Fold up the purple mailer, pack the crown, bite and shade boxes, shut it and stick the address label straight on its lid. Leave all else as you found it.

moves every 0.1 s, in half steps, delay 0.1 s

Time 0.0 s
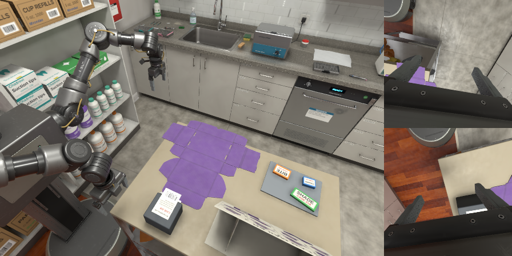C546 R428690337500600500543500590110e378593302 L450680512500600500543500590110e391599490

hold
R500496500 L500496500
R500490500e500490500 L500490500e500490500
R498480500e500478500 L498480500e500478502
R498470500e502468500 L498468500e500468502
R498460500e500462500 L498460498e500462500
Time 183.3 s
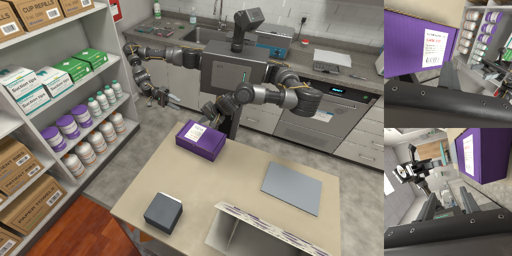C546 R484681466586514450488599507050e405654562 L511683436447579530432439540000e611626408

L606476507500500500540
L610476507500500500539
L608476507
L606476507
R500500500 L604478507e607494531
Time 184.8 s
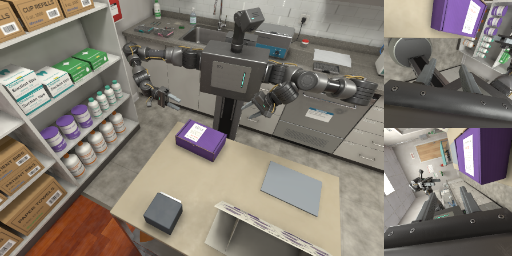C546 R484681466586514450488599507050e405654562 L567670440447579530432439540051e668624421

L502498498
hold
L500500500
hold
hold
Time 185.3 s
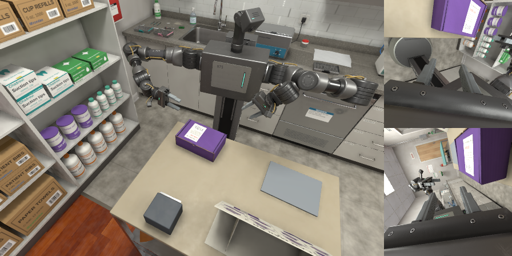C546 R484681466586514450488599507050e405654562 L568670439447579530432439539051e669624422

hold
hold
hold
hold
hold
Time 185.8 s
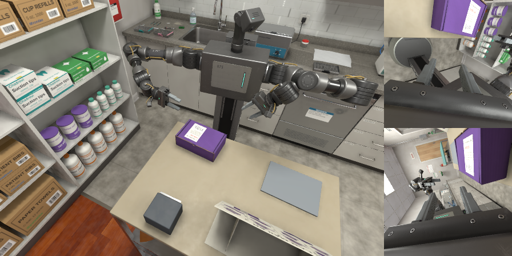C546 R484681466586514450488599507050e405654562 L568670439447579530432439540051e669624422

done
